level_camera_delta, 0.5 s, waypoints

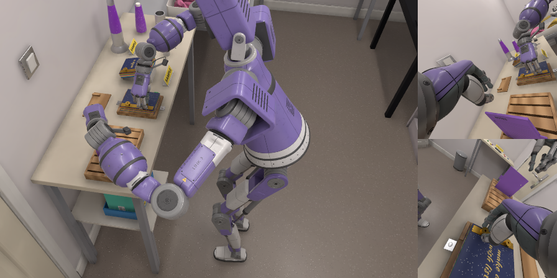R -251 1101 1111, 0 100 1, -25 1 -97, 13, tips 14 31 124, 23 60 125, 6 59 125, -10 40 62. L -365 956 875, -18 89 42, 36 46 -81, 13, tips 15 -33 124, 24 -61 125, 7 -61 125, -10 -40 66. Base. Camera 2012, 1 77 64, 100 -2 0

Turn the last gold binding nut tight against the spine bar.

R501500500499594500487t503512497i499492497m500495498r500501495 L500500500t500500500i500500500m500501500r500500500 B500500500
